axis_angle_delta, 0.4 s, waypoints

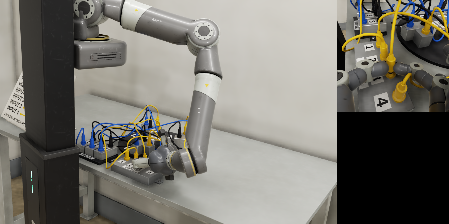R 180 -186 56, 8 93 -36, 100 -8 1, 6, tips 0 -19 159, 30 94 176, 0 11 162, -30 94 176. Base. Camera -588 -1224 636, 61 74 -30, 78 -62 6

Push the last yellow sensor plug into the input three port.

position: -0.4 0.1 -0.4; rotation: -0.42 0.41 -0.81 0.2; gripper: 0.0; thumb: 0.0 1.9 -1.3; index: 0.0 0.1 0.0; middle: 0.0 -3.0 -2.2; ring: 0.0 0.0 0.0
base: 0.0 0.0 0.0
